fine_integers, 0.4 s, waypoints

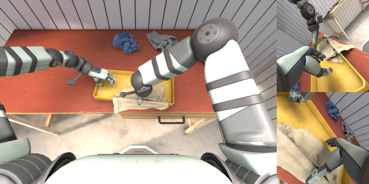R 439 -6 891, -14 1 -99, 99 -5 -14, 81, tips 12 -26 93, 17 105 94, 4 105 95, -10 106 92. L 463 160 940, -9 -18 -98, 3 98 -18, 36, tips 13 -15 104, 17 -64 105, 4 -64 105, -11 -64 102. Base. Head 0 62. Camera 120 2 1515, 47 0 -88, 0 -100 0
43910,-644,89081,-21964,-20953,1378,8060,1246,-2639,9328,1742,10488,9400,351,10529,9492,-1030,10605,9186,46335,15954,93982,-570,-30400,2740,3627,1265,-1486,10425,1749,-6366,10531,385,-6381,10538,-1077,-6365,10248,0,0,0,13,10822

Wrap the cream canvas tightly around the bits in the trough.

43910,-644,87881,-22040,-21024,1248,8060,1261,-2667,9309,1737,10506,9390,351,10547,9485,-1021,10612,9172,46321,16022,93954,-558,-30415,2584,3639,1308,-1462,10450,1742,-6314,10526,386,-6374,10542,-1074,-6372,10244,-15,4,0,36,10801
